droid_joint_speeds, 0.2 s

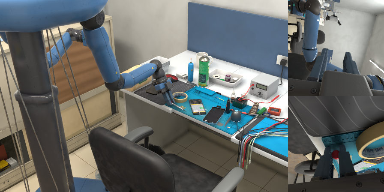R joints 30 9 82 -30 -92 92, 376 -517 772, -27 -42 -87, 84 -55 0, 17. L joints -14 22 87 92 -96 19, 473 -112 1097, -35 -94 -1, -1 0 100, 35. Torso joints 686. Base. Camera -1325 -737 1774, 85 19 -49, 19 -98 -4

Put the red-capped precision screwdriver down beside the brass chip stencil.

[-0.01, 0.00, 0.00, 0.00, 0.00, 0.00, 0.72, 0.00, 0.00, 0.00, 0.00, 0.00, 0.00, 0.63, 0.000, 0.000, 0.000, 0.00]
